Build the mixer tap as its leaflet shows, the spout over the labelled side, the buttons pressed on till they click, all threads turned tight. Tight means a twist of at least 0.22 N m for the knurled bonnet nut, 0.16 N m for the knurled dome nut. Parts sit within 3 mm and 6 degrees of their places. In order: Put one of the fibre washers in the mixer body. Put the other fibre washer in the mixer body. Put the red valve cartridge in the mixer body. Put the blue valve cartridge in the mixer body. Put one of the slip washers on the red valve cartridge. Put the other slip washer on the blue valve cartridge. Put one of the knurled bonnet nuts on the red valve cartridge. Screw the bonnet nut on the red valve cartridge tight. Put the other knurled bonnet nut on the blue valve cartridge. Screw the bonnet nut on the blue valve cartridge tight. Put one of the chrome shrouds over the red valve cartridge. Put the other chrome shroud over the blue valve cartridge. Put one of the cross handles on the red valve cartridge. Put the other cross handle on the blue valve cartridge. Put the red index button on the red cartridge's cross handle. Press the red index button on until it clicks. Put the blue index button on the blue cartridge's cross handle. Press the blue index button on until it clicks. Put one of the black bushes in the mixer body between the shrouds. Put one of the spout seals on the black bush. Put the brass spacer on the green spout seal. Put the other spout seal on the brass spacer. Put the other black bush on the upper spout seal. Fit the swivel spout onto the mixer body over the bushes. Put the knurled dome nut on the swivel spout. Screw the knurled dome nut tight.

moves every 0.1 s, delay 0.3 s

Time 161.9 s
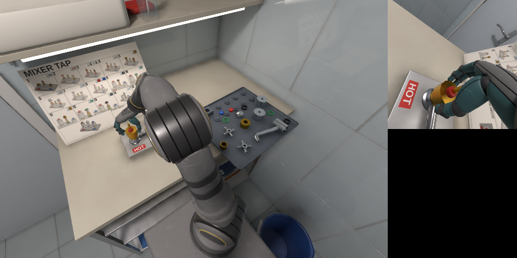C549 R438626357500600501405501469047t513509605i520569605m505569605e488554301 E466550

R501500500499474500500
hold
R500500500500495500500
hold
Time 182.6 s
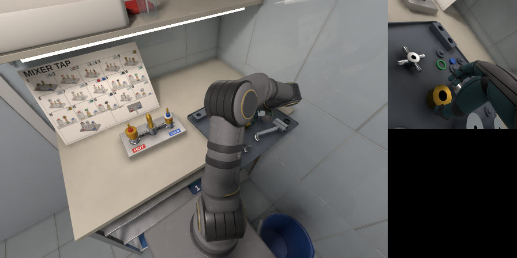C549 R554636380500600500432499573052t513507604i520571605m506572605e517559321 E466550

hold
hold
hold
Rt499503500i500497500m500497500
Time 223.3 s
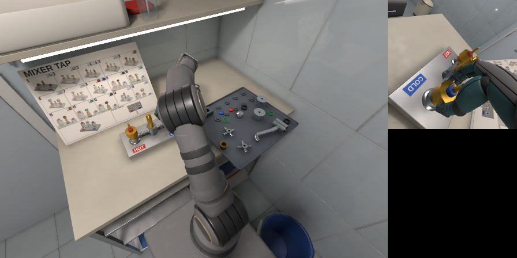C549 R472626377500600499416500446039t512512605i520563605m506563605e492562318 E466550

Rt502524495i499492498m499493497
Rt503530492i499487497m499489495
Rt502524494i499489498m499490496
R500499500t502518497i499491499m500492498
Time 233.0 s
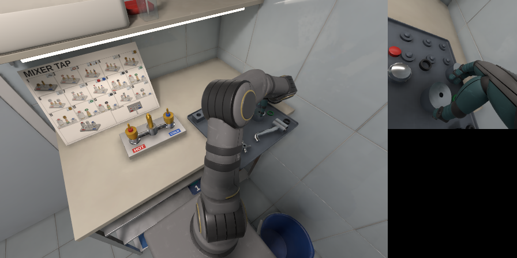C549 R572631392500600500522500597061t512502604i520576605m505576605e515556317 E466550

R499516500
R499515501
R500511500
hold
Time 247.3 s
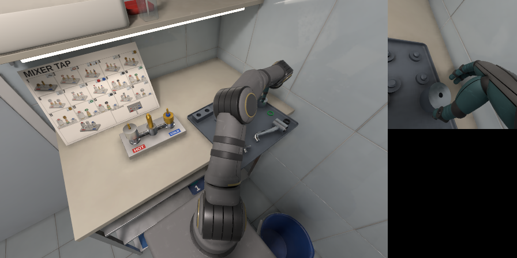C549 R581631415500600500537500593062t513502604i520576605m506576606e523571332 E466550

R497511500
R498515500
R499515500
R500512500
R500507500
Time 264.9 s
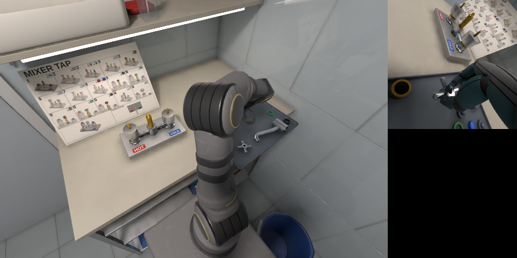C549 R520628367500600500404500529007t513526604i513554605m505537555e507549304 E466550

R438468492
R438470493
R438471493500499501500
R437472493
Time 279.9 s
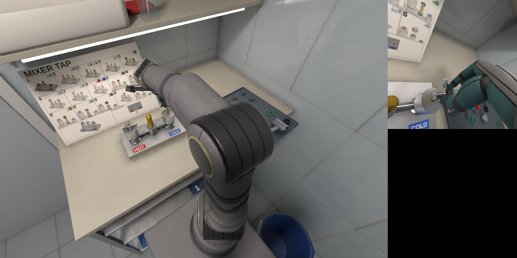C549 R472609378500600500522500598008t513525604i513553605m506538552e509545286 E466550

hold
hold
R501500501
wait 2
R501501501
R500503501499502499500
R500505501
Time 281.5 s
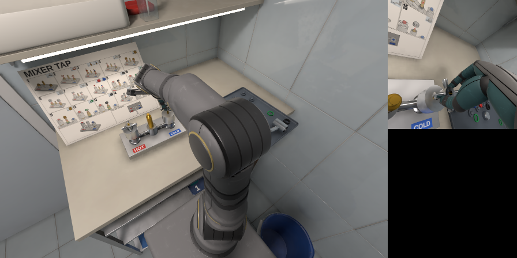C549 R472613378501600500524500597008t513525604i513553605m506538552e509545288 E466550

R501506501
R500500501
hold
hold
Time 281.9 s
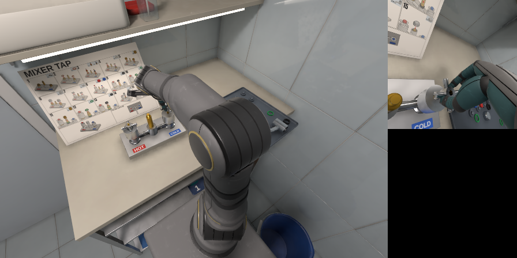C549 R472614378500600500524500597008t512525604i513553605m506538552e509545288 E466550

Rt503515496
hold
hold
R501499501
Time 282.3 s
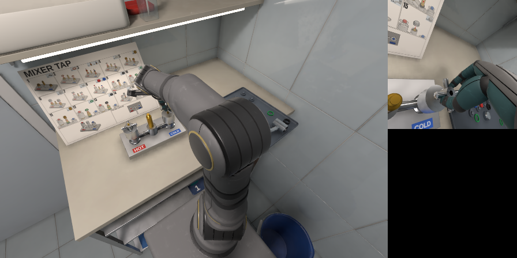C549 R472613378501600500524500597008t512525604i513553605m506538552e509545288 E466550

hold
R501499502
R500500502
R499500502
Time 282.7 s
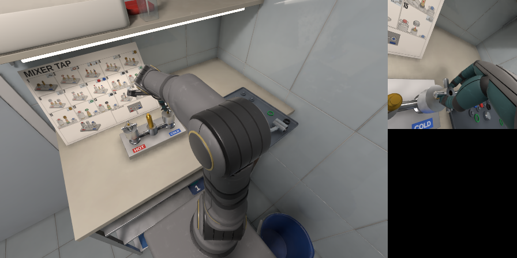C549 R472613378501600499524500597008t514524604i513553605m506538552e509545288 E466550

R499500501
R499500500
hold
R500500500
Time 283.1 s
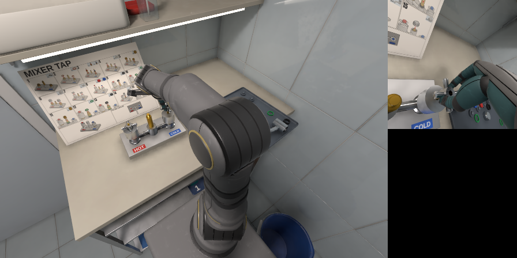C549 R472613378501600499524500597008t514524604i513552605m506538552e509545289 E466550

R501500500
hold
hold
R501500501
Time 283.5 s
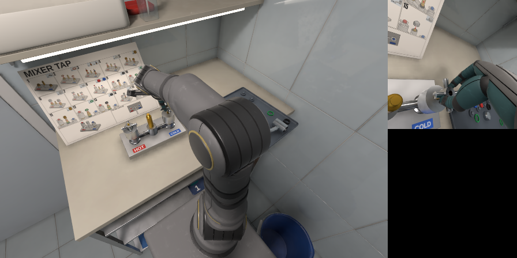C549 R472613378501600500524500597008t514524604i513552605m506538552e509545288 E466550

hold
hold
hold
hold
R500500501
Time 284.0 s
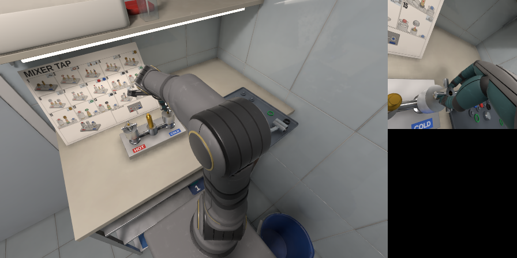C549 R472614378501600500524500597008t514524604i513552605m506538552e509545288 E466550

R500501501
R500502501
R500504501t500516495
R500506500
R500507500
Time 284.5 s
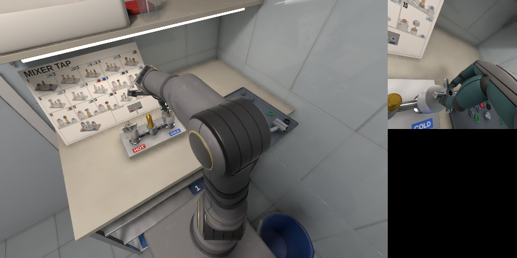C549 R472614378501600500524500597008t514524605i513552605m506538552e509545288 E466550

R500507501
R500506501
R501506501
R501506501
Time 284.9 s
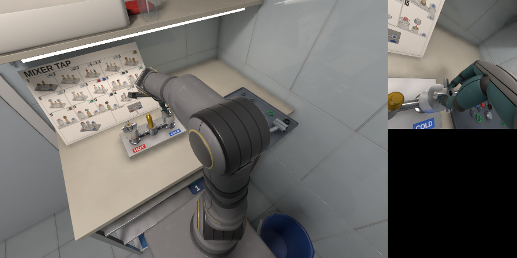C549 R472616378501600499524500597008t513524604i513552605m506538552e509545289 E466550

R501506501
hold
hold
hold
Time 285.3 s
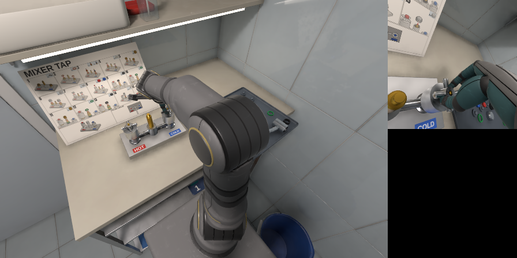C549 R472618378501600500524500597008t513524604i513552605m506538552e509545290 E466550

hold
Rt500508498i501493498
Rt499500500i500499500
Rt500499500i500501500
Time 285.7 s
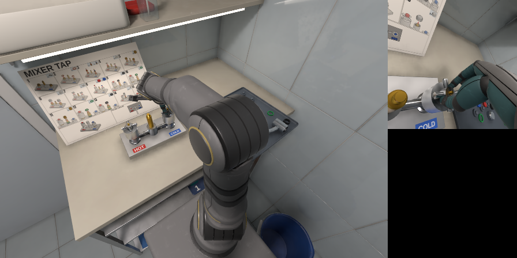C549 R472618378501600500524500597010t513523605i513553605m506538552e509545290 E466550

Rt500499500i500502500
Rt500499500i500502500
Rt500498500i500503500
Rt500495500i500506500m500499504
Ri500505500m500499505
Rt500498500m500500506
Rm500500505
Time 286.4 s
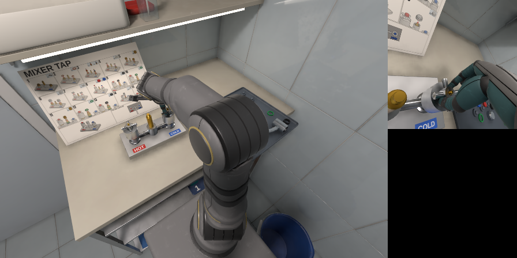C549 R472618378501600500524500597014t513521605i513556605m506538552e509545290 E466550

R500497500m500500505
R500491500
R500486500
R500484500
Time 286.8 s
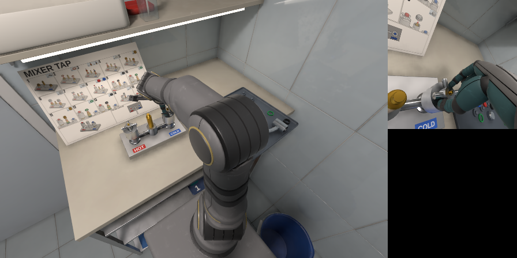C549 R472618378501600500524500597018t513518605i513560605m506537559e509545290 E466550

R500486501501500501500
hold
hold
R500499501500500500500
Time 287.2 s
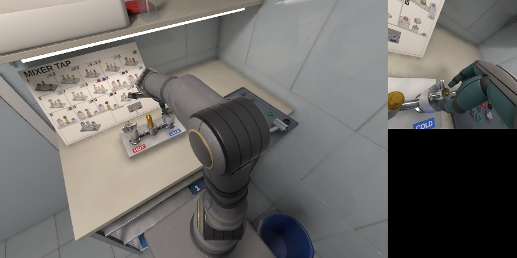C549 R472614378500600500524500597018t513518605i513560605m506537562e509545288 E466550

hold
hold
hold
Rt499497500i500505501m499500504
Rt499489501i502513502m499502518
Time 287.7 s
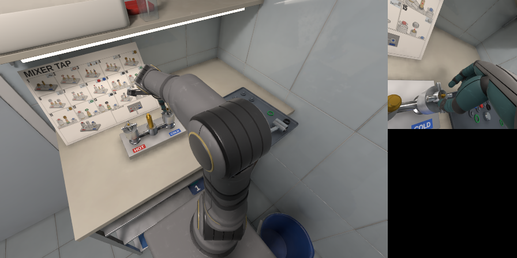C549 R472613378500600500524500597018t513518605i513560605m506537562e509545288 E466550

Rt499479500i505522500m497524537
Rt500476499i507523498m499544539
Rt501481497i505517497m500546525
Ri503509498m502534508
Rt500496499m502518500
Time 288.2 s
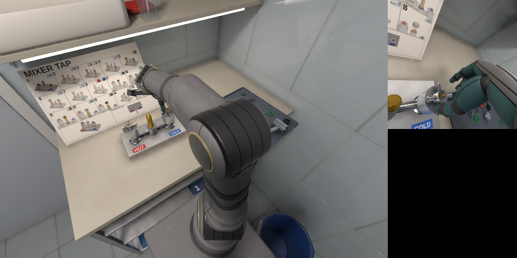C549 R472613378500600500524500597054t512500606i517580606m503554597e509545288 E466550

hold
R501499500t500504501i500495501m501496500
R503495501500499500500t500510501i500489501m500488500
R506490503500498500500t500512501i500488501m500488500
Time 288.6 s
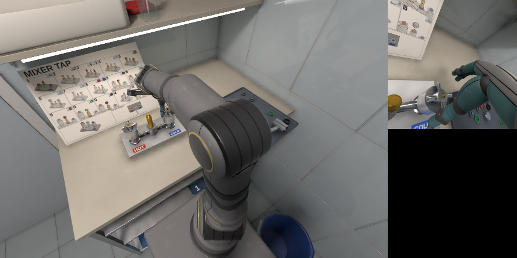C549 R472613378500600500524500597081t513490603i520590604m505589605e509545288 E466550

R516487507500496500500t500513500i500488500m500488500
R528487511500495500500t500511500i500489500m500488500
R542493516500492500500t500511500i500489500m500488500
R552499521500491500500t500512500i500489500m500489500
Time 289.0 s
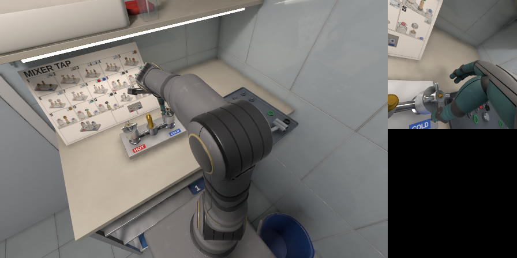C549 R474610379500600500522500598062t513502605i520577605m505576605e509545286 E466550

R560506524500490500500t500505500i500499500m500499500
R565511525500490500500t501515497i500494499m500494498
R566515525500489500500t500501500i500496500m500497500
R566518525500489499500t500503500i500496500m500497500
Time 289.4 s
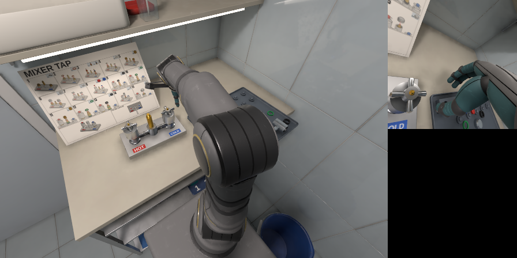C549 R489609384500600500512500599038t513514605i520565606m505564605e510545285 E466550

R566520525501489499500t501512498i500492499m500492499
R565523525501490499500t500502500i500498500m500499500
R564525524501490500500t499497500i500501500m500501500
R562528524500490500500t499492501
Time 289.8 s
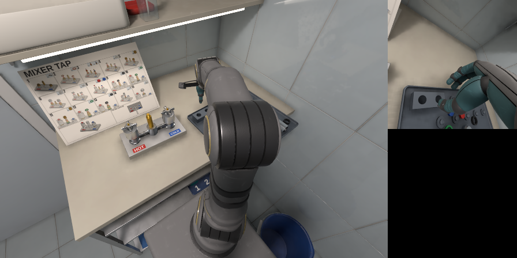C549 R511615392500600500500500600028t513520604i520560605m505560605e514546291 E466550

R557529522500490499500
R550530519501491499500e534518530
R539529515501492499500
R529528511501494500500
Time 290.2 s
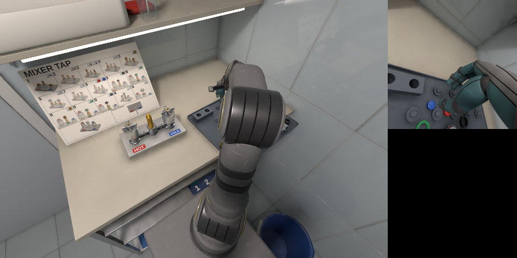C549 R531624400499600500489500599030t513518604i520561605m505561605e522549303 E466550

R517523507500496500500
R508519503500497500500
R502511501
R500506500
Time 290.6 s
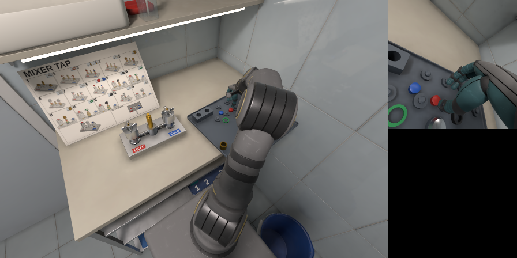C549 R543633404500600500481500598031t513518604i520561605m505561605e531555310 E466550

hold
hold
hold
hold
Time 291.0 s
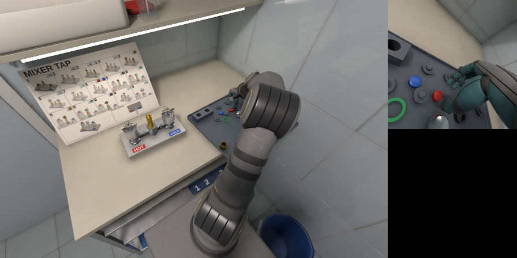C549 R543636404500600500480500598031t513518604i520561605m505561605e532556311 E466550

hold
hold
R499499500
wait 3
R499503500
R499507500
R499512500
R500516500
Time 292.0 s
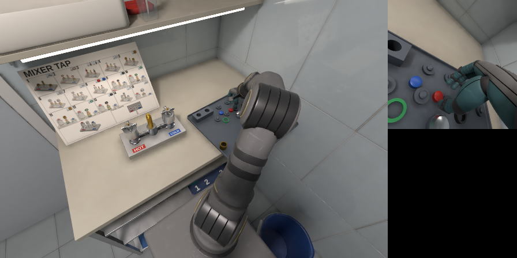C549 R543636404500600500480500598031t513518604i520561605m505561605e532556311 E466550

R500516500500501500500
R499514500
hold
hold
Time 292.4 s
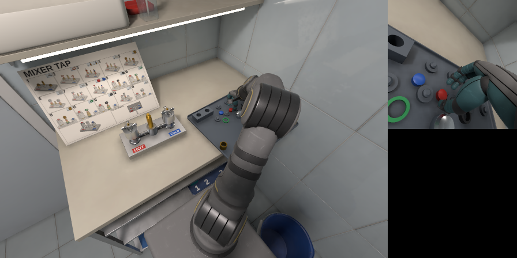C549 R543640404500600500480500598031t513518604i520561605m505561605e533557312 E466550

R500501500
hold
hold
hold
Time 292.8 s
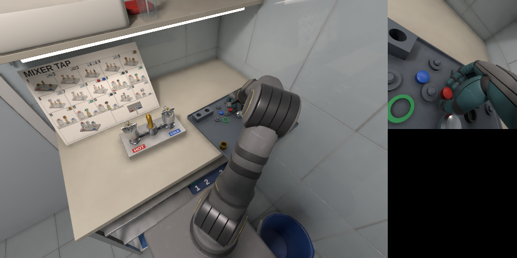C549 R543642404500600500481500598031t513518604i520561605m505561605e534557313 E466550

Rt500505500i500495500m500496500
hold
Rm500496500
Rt500504500i500495500m500496500
Rt500504500i500495500m500496500
Ri500495500m500496500
Rt500504500i500495500m500496500
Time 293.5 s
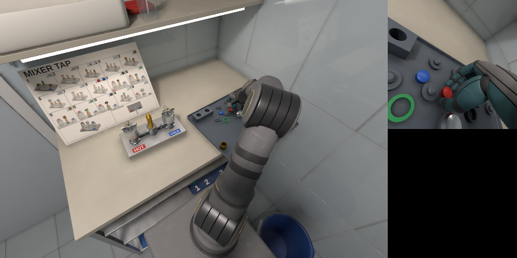C549 R543642404500600500481500598022t513522604i520557605m505557605e534557313 E466550

Rt500499500i501500500m500496500
Rt500501500i500498500m501500500
Rt501506498i500497499m500499499
Rt501510497i499495498m500498498
Rt501508498i499496499m499498499
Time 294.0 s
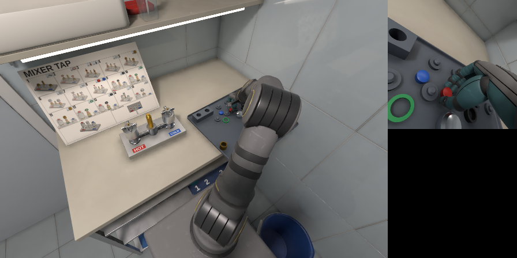C549 R543642404500600500481500598017t513523605i520553606m505553605e534557313 E466550

R499497501m500497499
R499491501i499495499
R497481500500498500500
R493471497500496500500t500507498
